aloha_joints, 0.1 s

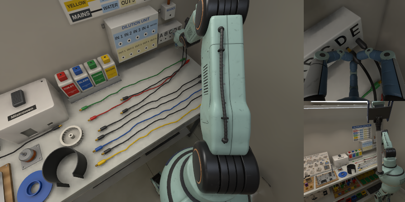R joints 33 48 88 -24 -18 156, 651 -406 122, 75 -37 -55, -66 -46 -59, 12, tips 0 -12 131, 14 6 132, -14 5 133. Torso joints 307. Base. Head -32 58. Camera 28 174 695, 45 -28 -85, -53 -85 0
[0.578, 0.838, 1.531, -0.411, -0.319, 2.729, 0.08, 0.000, -0.012, 0.131, 0.014, 0.006, 0.132, -0.014, 0.005, 0.133, 0.307, 0.000, 0.000, 0.000, -0.557, 1.011]

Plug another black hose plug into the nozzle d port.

[0.580, 0.851, 1.515, -0.449, -0.340, 2.762, 0.00, 0.000, -0.012, 0.131, 0.006, 0.004, 0.127, -0.004, 0.005, 0.127, 0.307, 0.000, 0.000, 0.000, -0.556, 1.011]
